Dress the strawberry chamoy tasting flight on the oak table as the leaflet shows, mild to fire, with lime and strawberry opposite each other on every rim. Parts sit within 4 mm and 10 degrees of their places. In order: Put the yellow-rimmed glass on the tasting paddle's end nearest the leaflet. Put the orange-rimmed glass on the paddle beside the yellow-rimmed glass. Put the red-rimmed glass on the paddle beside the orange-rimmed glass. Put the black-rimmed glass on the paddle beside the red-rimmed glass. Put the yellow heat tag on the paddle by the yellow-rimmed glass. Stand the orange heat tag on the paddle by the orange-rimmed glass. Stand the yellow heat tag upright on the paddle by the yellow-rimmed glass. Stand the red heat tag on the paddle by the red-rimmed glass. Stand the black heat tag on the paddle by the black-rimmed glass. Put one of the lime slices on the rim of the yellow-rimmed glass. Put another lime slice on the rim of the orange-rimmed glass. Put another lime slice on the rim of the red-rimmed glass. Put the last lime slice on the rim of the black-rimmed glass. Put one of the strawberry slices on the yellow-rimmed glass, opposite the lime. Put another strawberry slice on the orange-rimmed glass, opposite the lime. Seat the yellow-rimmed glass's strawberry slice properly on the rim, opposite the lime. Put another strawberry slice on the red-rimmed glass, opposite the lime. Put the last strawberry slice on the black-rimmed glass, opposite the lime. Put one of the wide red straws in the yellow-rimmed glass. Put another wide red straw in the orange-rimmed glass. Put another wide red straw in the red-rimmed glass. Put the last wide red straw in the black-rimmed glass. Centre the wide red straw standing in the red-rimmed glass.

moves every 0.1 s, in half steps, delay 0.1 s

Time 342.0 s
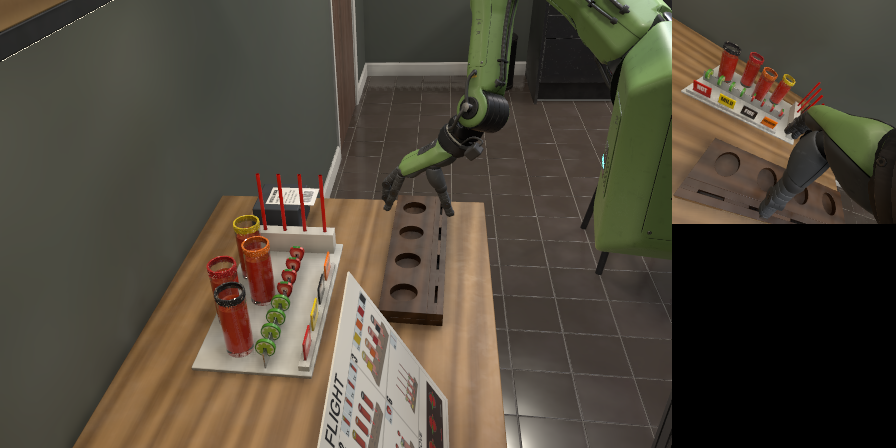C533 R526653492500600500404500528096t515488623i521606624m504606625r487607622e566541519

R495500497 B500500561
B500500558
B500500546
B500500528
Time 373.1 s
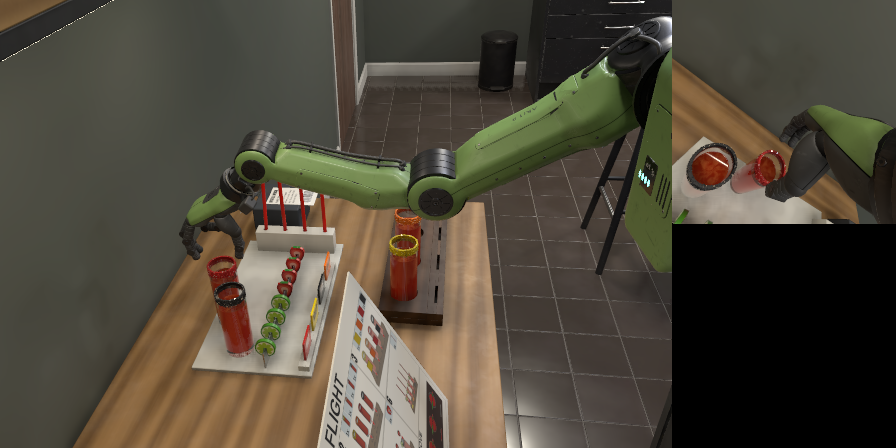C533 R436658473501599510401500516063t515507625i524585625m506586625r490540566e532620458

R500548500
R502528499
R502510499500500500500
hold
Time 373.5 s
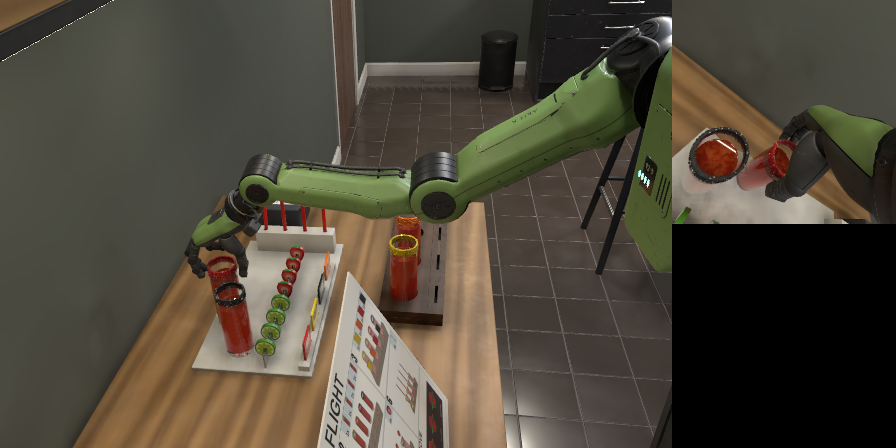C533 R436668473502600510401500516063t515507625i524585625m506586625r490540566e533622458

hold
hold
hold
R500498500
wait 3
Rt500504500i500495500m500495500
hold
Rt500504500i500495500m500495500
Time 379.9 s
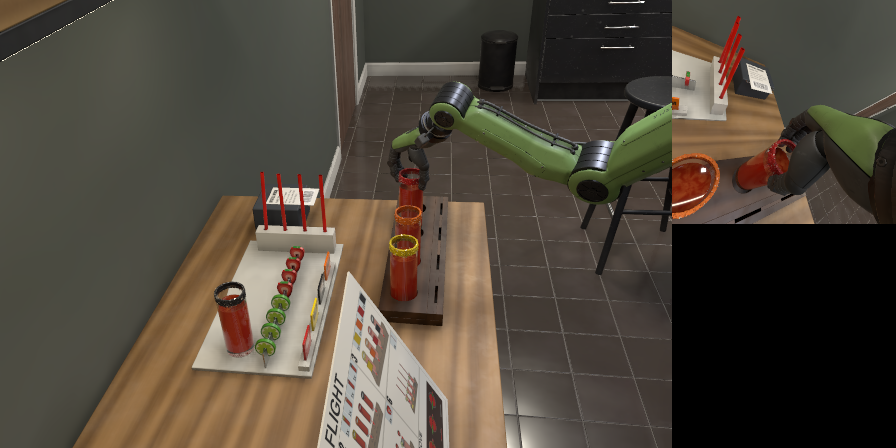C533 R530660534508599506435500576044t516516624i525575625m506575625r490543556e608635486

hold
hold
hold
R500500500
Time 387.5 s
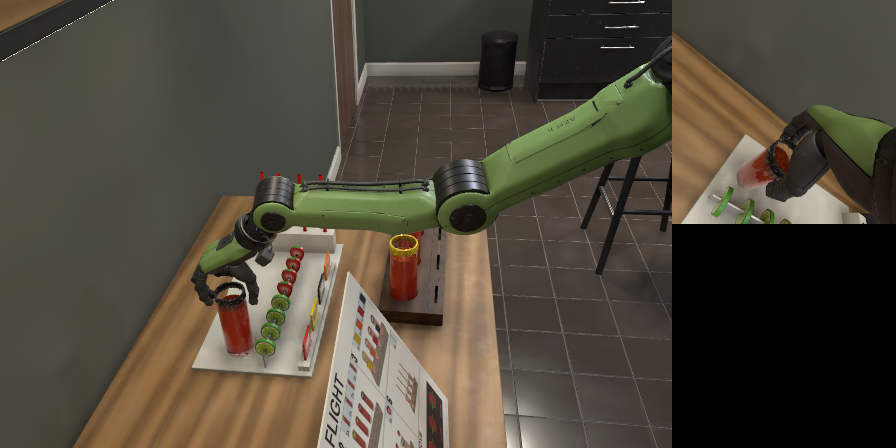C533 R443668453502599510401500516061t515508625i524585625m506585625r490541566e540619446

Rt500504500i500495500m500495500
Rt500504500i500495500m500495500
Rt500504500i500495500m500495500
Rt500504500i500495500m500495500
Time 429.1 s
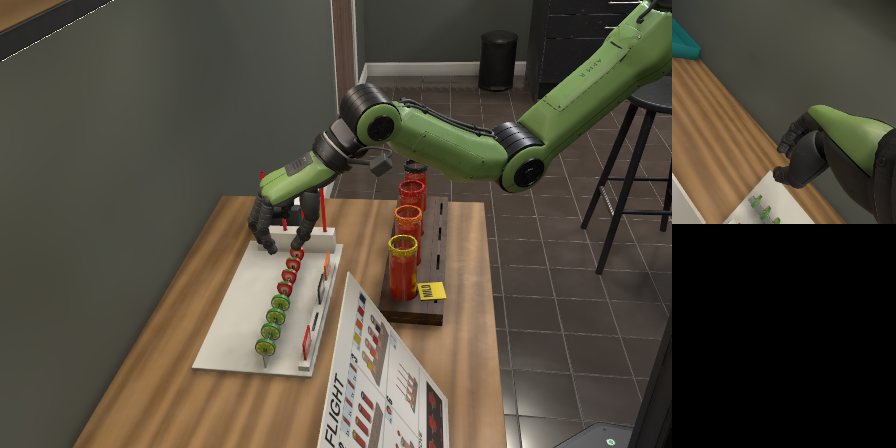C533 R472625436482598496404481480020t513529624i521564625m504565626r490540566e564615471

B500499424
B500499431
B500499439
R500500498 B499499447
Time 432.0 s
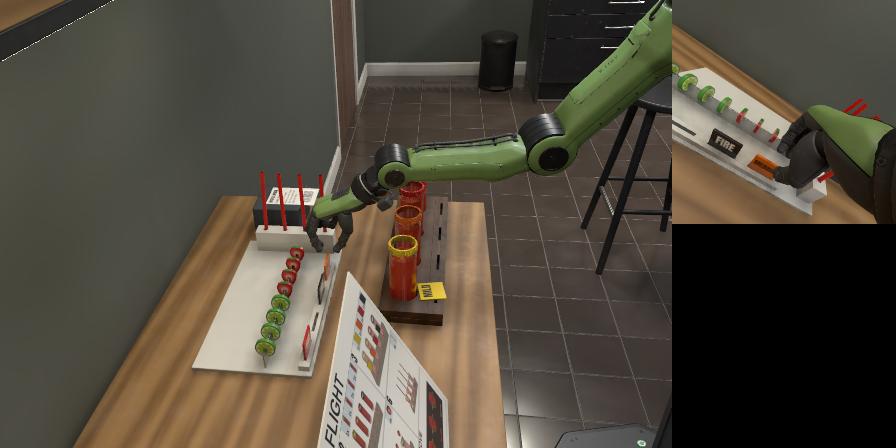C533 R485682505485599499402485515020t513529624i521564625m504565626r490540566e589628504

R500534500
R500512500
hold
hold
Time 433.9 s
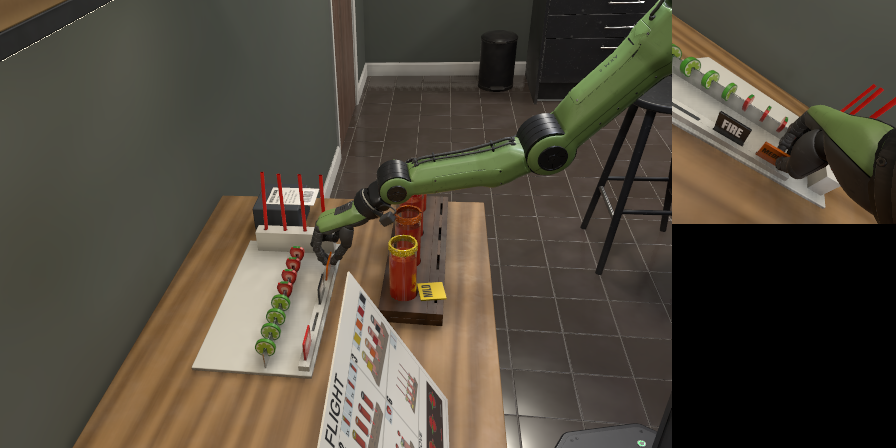C533 R485688505484599499402485516000t515543623i522557623m504557625r490540566e588628504

R505448515503500509500
R512444528506500517500
R518426534508500523500
R522406535507500525500
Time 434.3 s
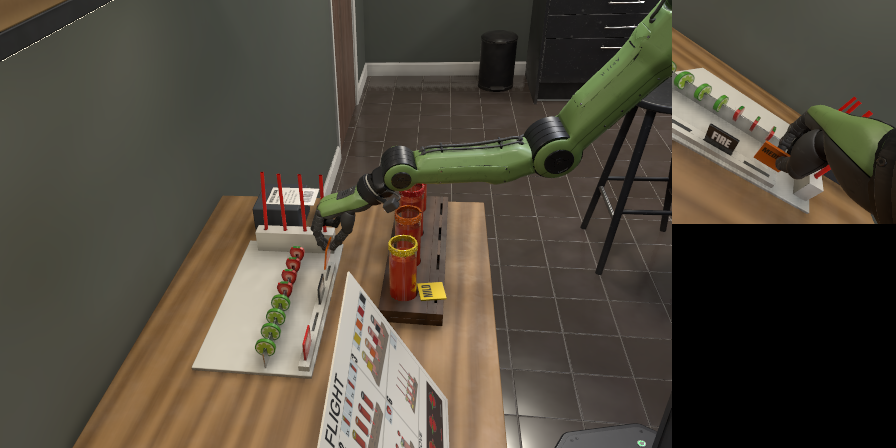C533 R486678508478598501404478515000t515543623i522557623m504557625r490540566e593631507

R537392528505502521500
R552392516505502515500
R575402508504502511500
R594418504503504508500
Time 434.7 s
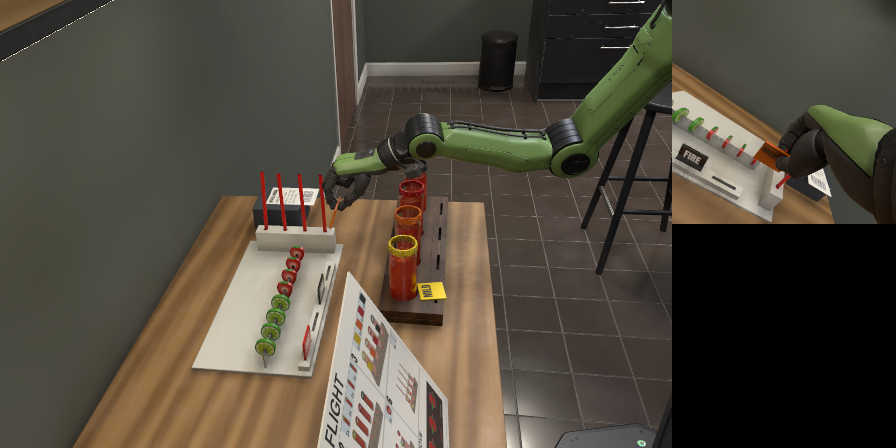C533 R493657514464593505408464515000t515543623i522557623m504557625r490540566e605636515

R611438498
R621456494498502501500
R625474489
R626486486497500497500
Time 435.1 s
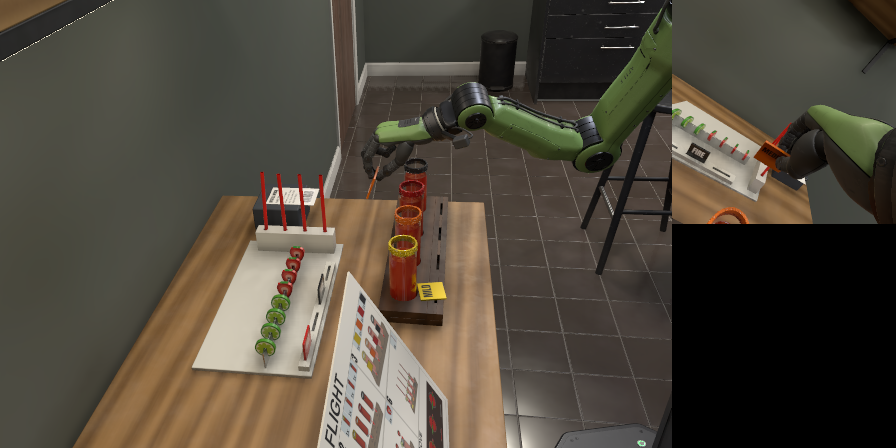C533 R518642514460591506410460516000t515543623i522557623m504557625r490540566e626640528

R628498484496498493500
R627510482492498490500
R620530486489500487500
R610552494486502484500
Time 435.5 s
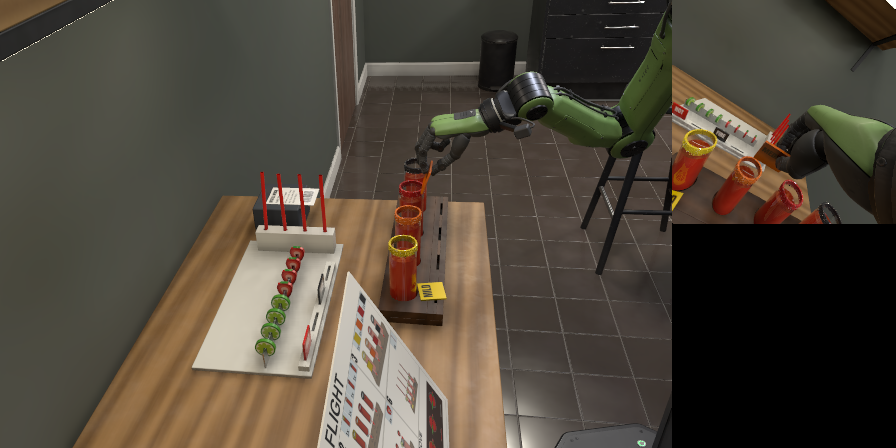C533 R544642510464593502408464517000t515543623i522557623m504557625r490540566e646636538

R582582512485504482500
R552604529485508482500
R526612544488512485500
R511604549492514488500
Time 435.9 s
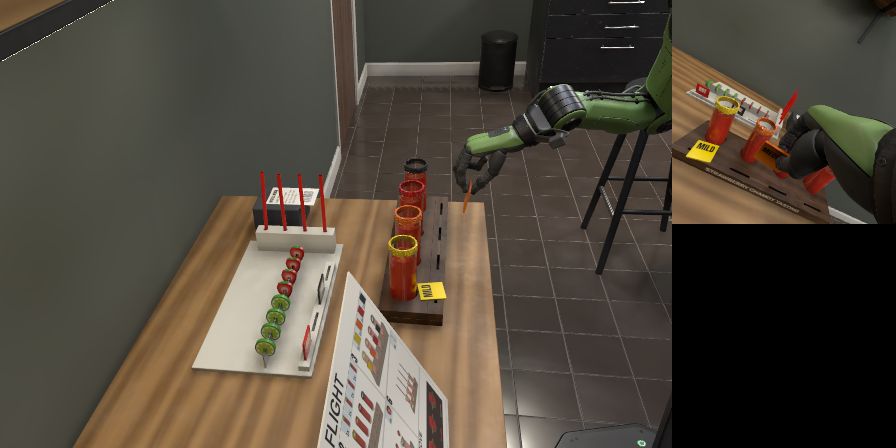C533 R558656513473596495406475522000t515543623i522557623m504557625r490540566e658630545

R505584545495512491500
R504562537496510493500
R503534522
hold
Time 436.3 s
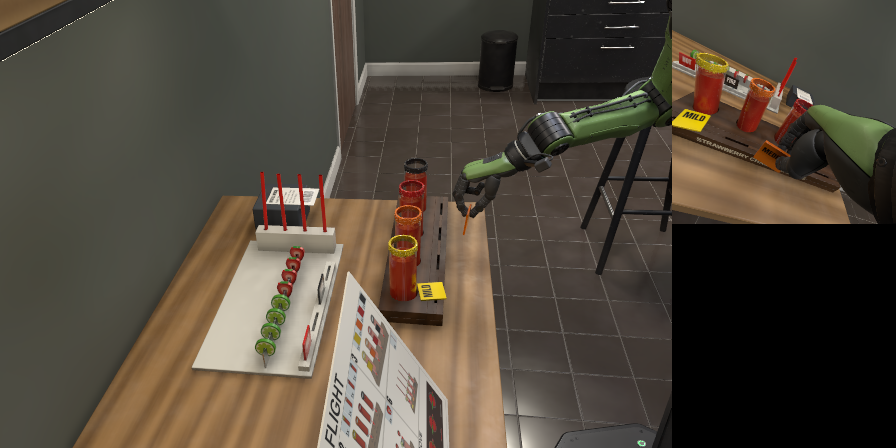C533 R560674522480598492407483531000t515543623i522557623m504557625r490540566e662628547

R498500501
hold
hold
hold
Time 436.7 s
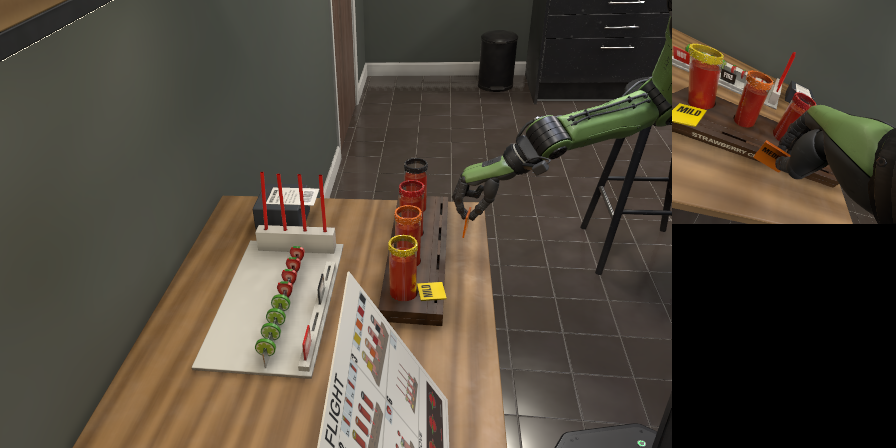C533 R560676523480598492407484532000t515543623i522557623m504557625r490540566e662628547

B501500505
B504500519
B507500537
R497500497 B509500549
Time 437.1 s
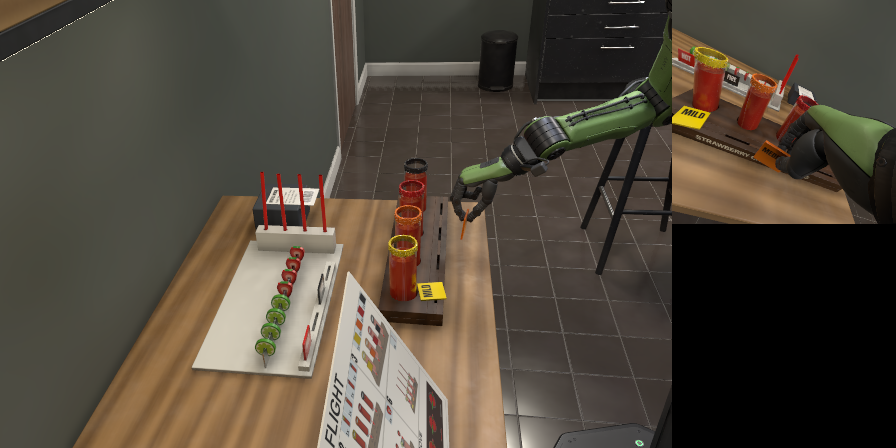C533 R558676519480598491406483529000t515543623i522557623m504557625r490540566e660628547

B508500547
B506500533
hold
R505498503
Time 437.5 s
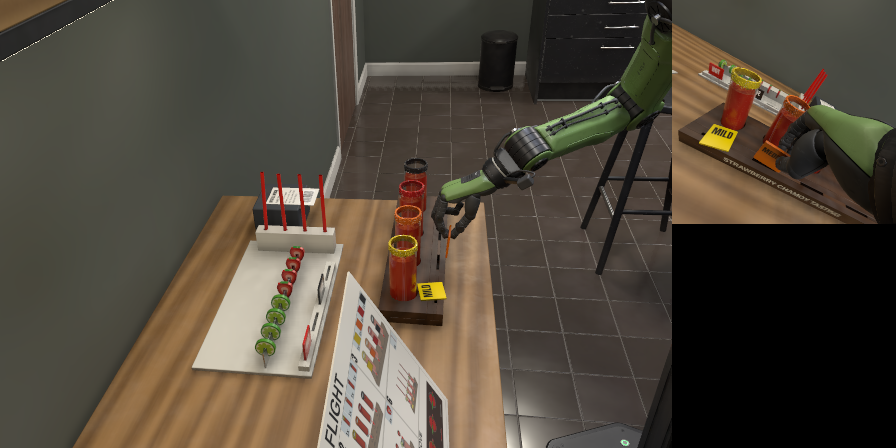C533 R547676506482598489403484518000t515543623i522557623m504557625r490540566e645628545

hold
hold
hold
hold
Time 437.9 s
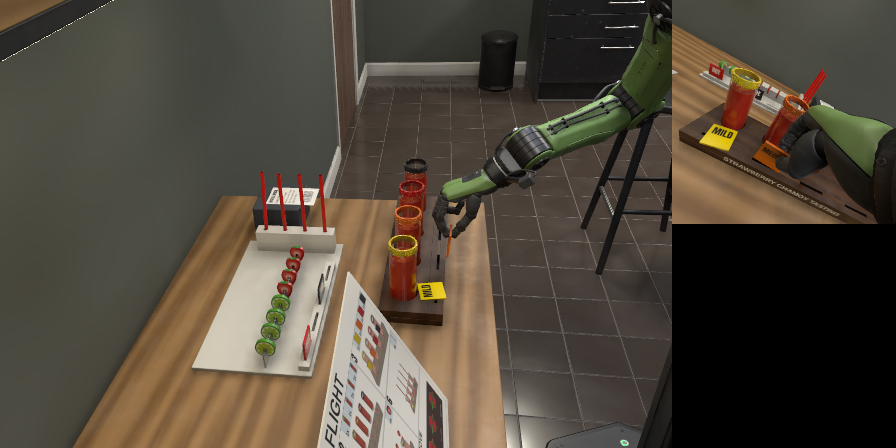C533 R548676507481598489403483519000t515543623i522557623m504557625r490540566e645628545

hold
R494506501
R486514501502498502500
R480522500
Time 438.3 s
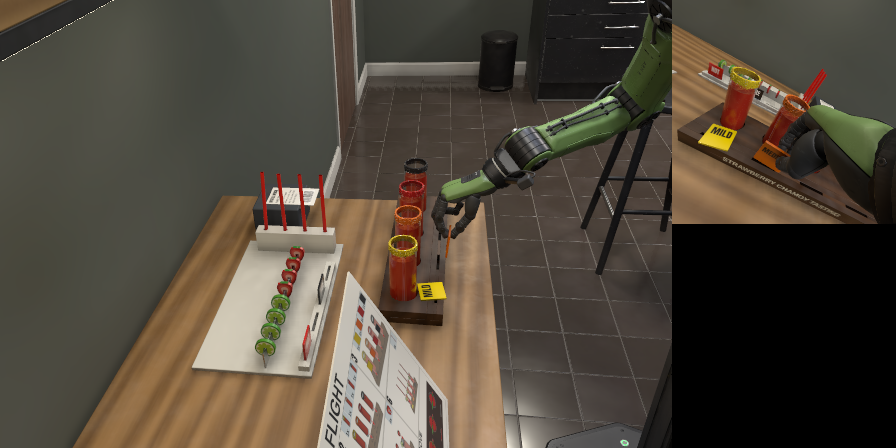C533 R547677507481598489403483519000t515543623i522557623m504557625r490540566e645628545

R478522500502498502500
R484518501
R490512500
R496508501
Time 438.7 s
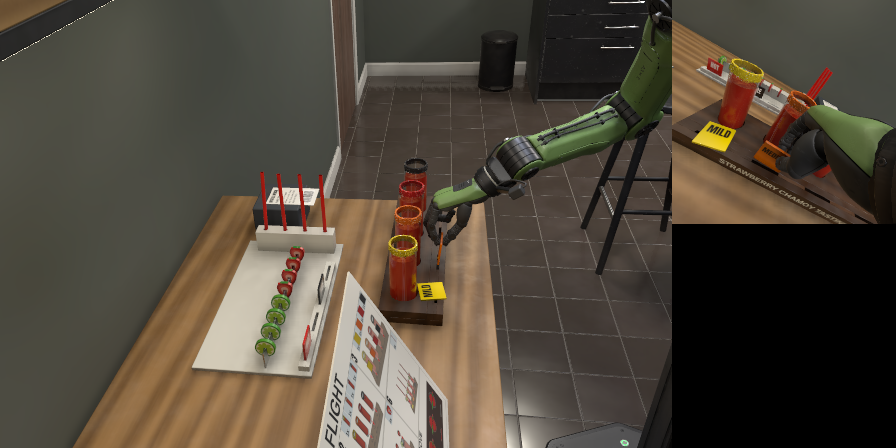C533 R543681507480598490403482517000t515543623i522557623m504557625r490540566e643631541

R498508500
R500506500
R502504500
R506504499
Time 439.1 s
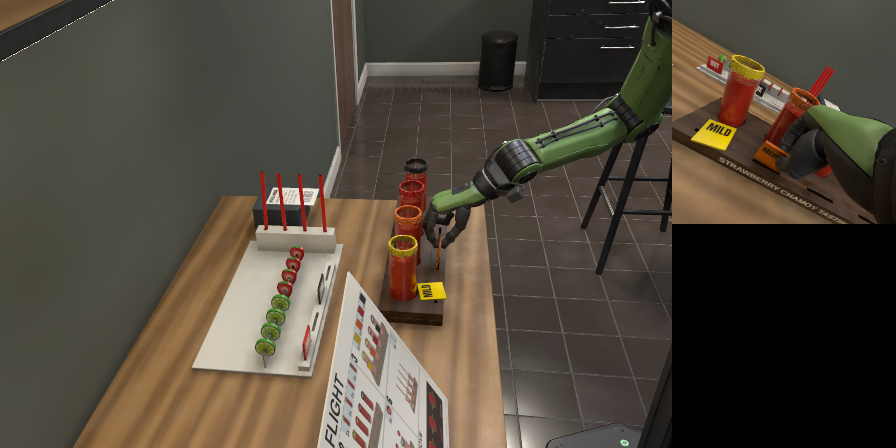C533 R543682507480598490403482517000t515543623i522557623m504557625r490540566e643632539

R510502498500500498500
R514500497
R514500497500500498500
hold
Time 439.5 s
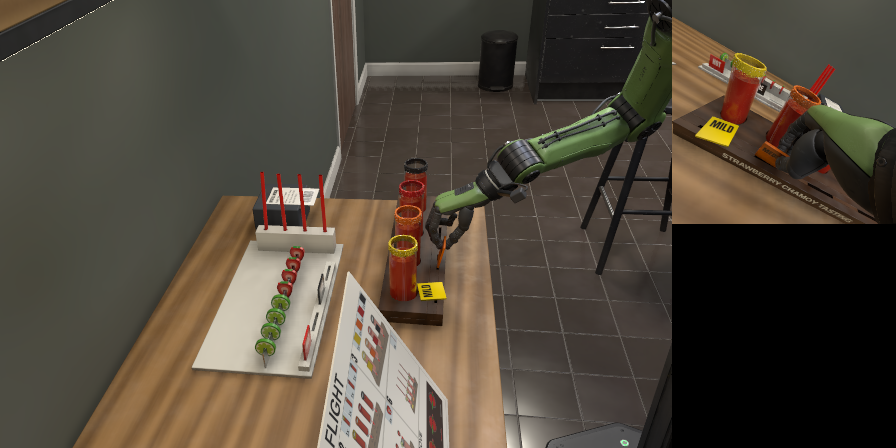C533 R545683507482598490403483517000t515543623i522557623m504557625r490540566e644632540

R502502502
R497502505
R491504508500500502500
R491504508
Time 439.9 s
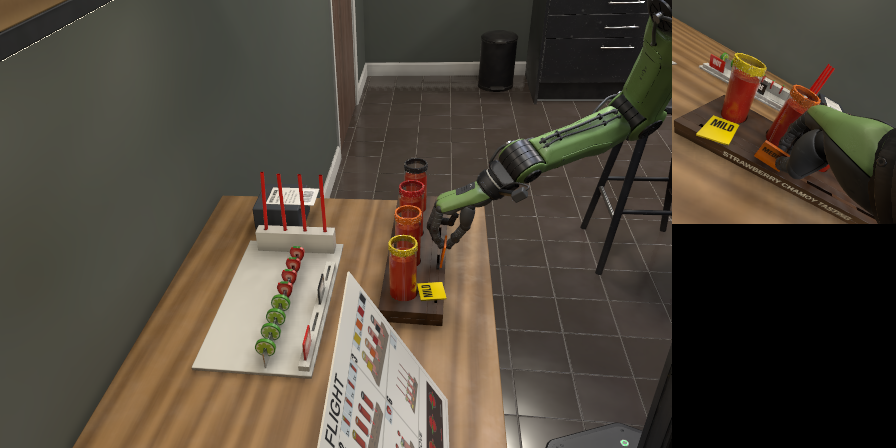C533 R545683507481598490403483517000t516543623i522557623m504557625r490540566e645631540

R493506507
R495510507
R497512505
hold
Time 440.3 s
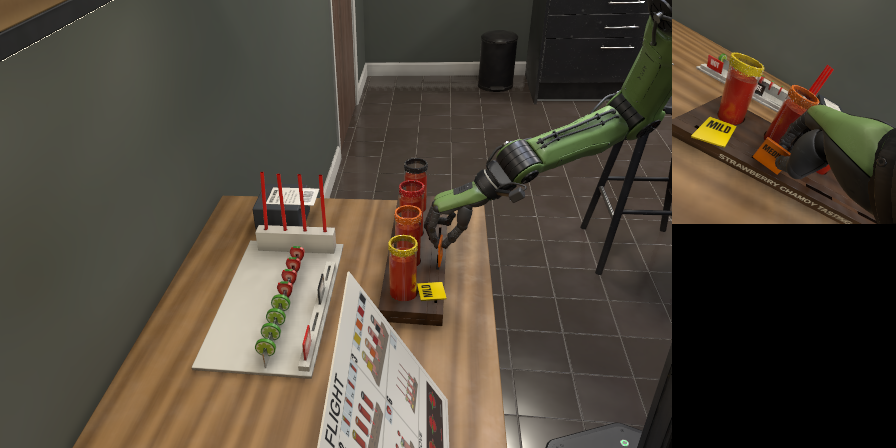C533 R544683508480597490403482517000t517544622i522559623m505557625r490540566e644631541

hold
hold
R501492504502500500500
R501476504
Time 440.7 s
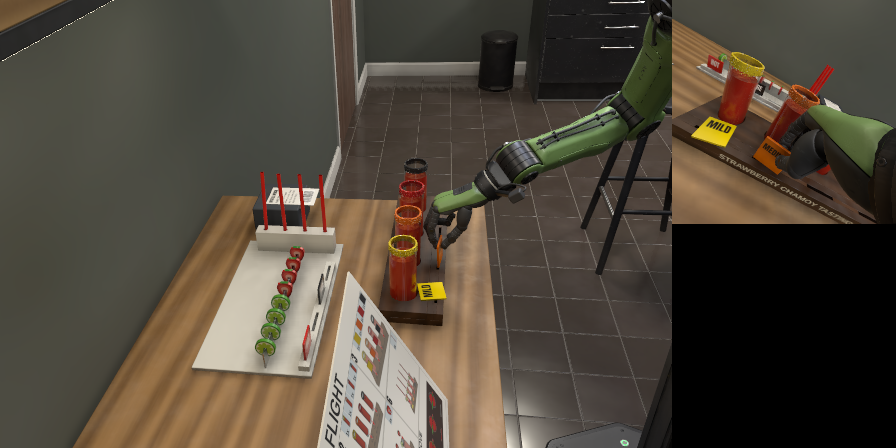C533 R544683508480597490403482517000t517544622i522559624m505557625r490540566e644631540

R498478500
R500490500
hold
hold
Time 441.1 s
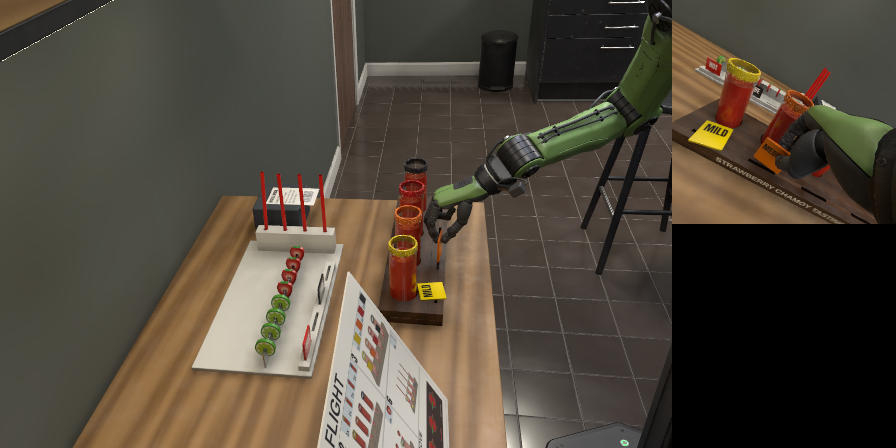C533 R544680508480598491403482517000t517544622i522559624m504557625r490540566e643630543

R498502498500496502500
R495506497499492506500
R495508497500488508500
R497508496500488510500
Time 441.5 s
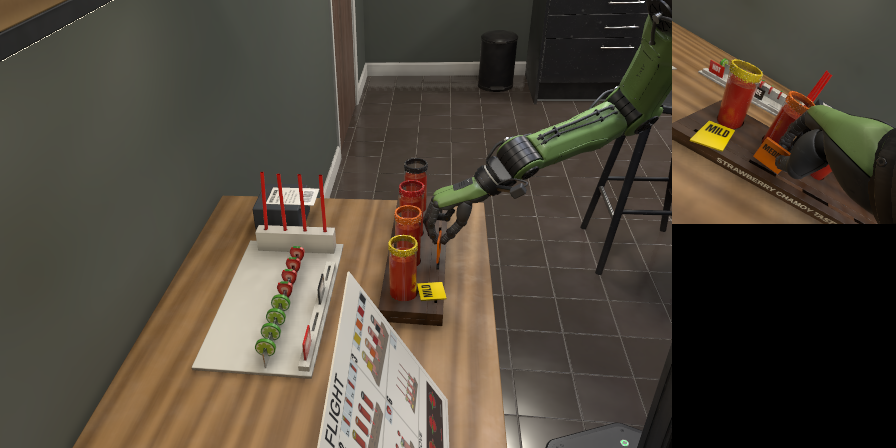C533 R543681508478597490403479513000t517544622i522559624m504557625r490540566e644630543

R497506496500490508500
R498506498499494506500
R498506498
R500508500
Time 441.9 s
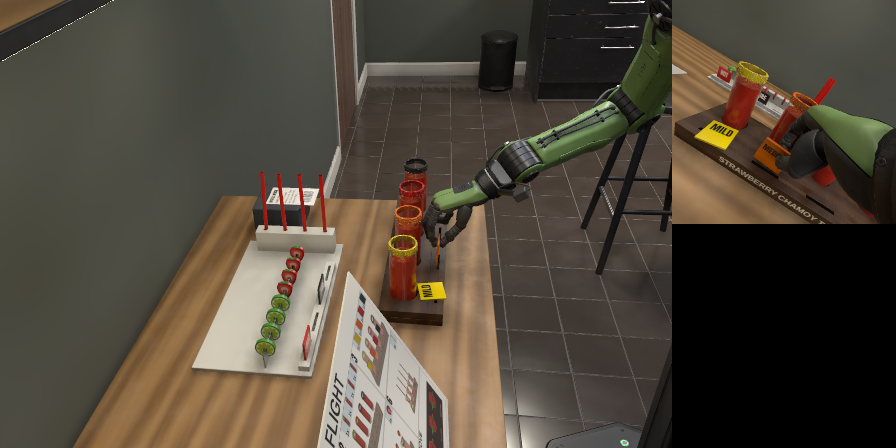C533 R543682507474596488404475507000t517544622i522559624m504557625r490540566e645629543

R500506498500500500500
R502506500
R506504499
R510502498500500498500
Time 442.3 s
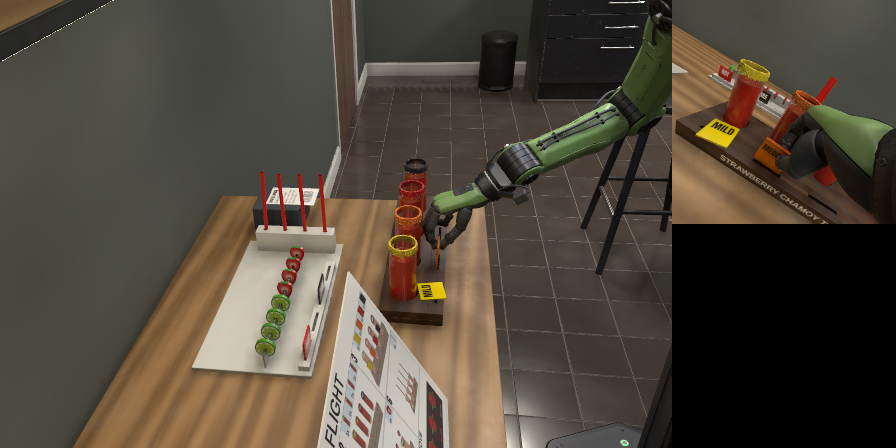C533 R543683507474596488404474507000t517544622i522559624m504557625r490540566e645630542

R514502499
R514502499499500496500
R510502500500500498500
R502502500
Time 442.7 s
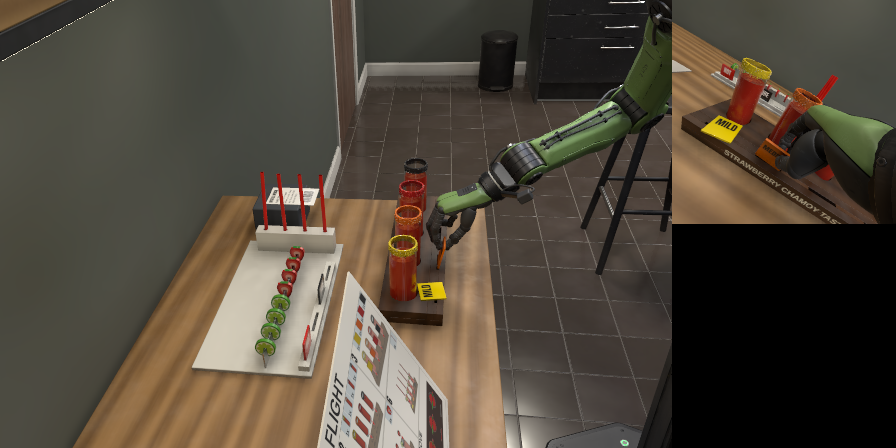C533 R545684507475596488403476507000t517544623i522559624m504557625r490540566e646629543

R495502505
R491502508500500502500
R491502508
R493502505
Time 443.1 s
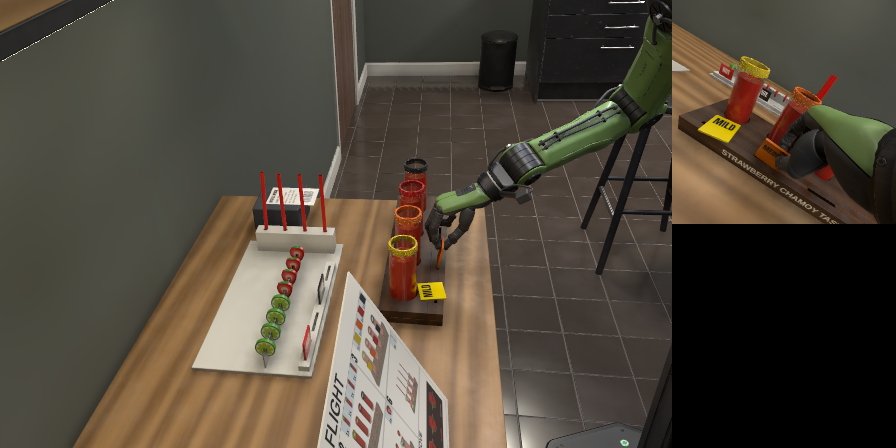C533 R544684508474596488403475507000t517544623i522559623m504557625r490540566e646629544

R496504503
R498506500
hold
R498502500
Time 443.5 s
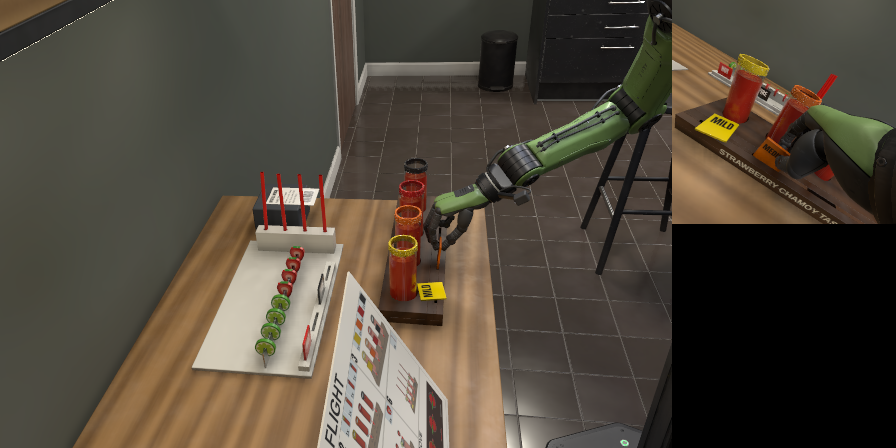C533 R543685509474596488403475507000t517544623i522559624m505557625r490540566e645629543

hold
hold
R498504500
R498508500
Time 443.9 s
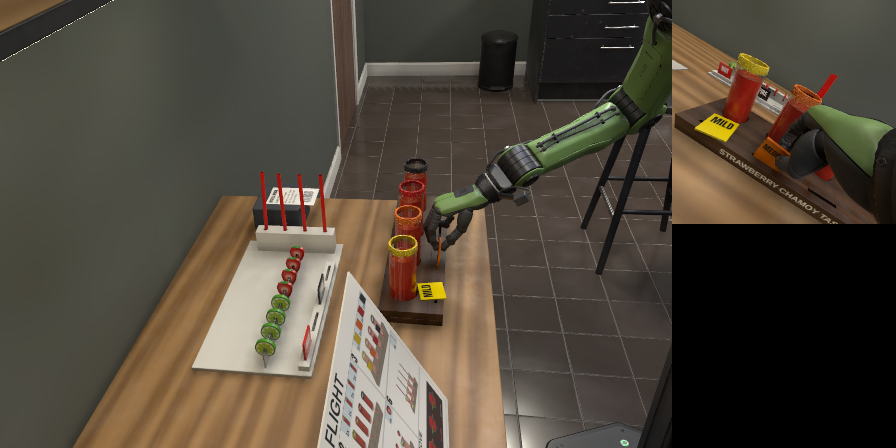C533 R543685509474596488403475507000t517544623i522559624m505557625r490540566e645629543

R498510500
R498510500
hold
hold
